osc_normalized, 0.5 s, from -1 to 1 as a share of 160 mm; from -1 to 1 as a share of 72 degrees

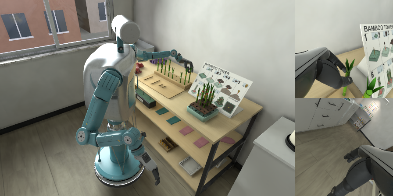R 324 -502 58, 0 -1 -100, 82 -58 0, 96, tips 15 -12 123, 21 106 124, 4 106 125. L 558 488 153, 36 -62 -70, -86 -50 0, 6, tips 15 -32 125, 16 -62 126, 7 -43 74. Base. Camera 372 -1024 879, -10 81 -57, 99 14 2

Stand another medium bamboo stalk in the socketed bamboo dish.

[0.000, 0.000, 0.000, 0.000, 0.000, 0.000, -1.00, 0.000, 0.000, 0.000, 0.000, 0.000, 0.000, 0.000, 0.000, 0.000, 0.000, 0.000, 0.000, 0.000, 0.000, 0.000, 1.00, 0.001, -0.043, -0.010, 0.007, 0.043, -0.009, 0.000, 0.000, 0.000, 0.000, 0.000, 0.000]
